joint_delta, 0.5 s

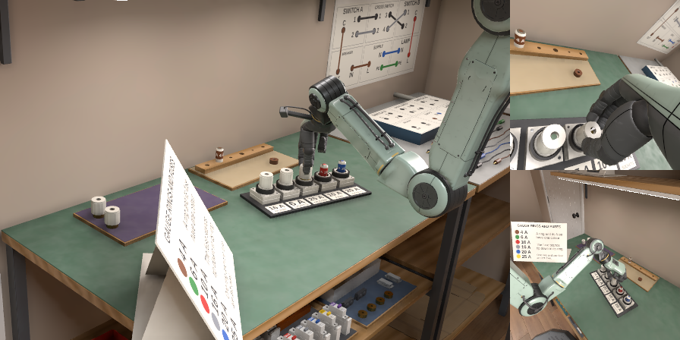R joints 14 5 114 -26 -91 41, 533 -192 86, 1 0 -100, 47 -88 0, 25, tips 19 33 148, 30 77 149, 7 77 150, -13 52 67. Torso joints 724. Base. Camera -129 1282 723, 45 -81 -38, -86 -51 8

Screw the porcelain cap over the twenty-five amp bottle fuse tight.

R450573405377345772485t502518495i499493498m500491497r500500500 B500500500
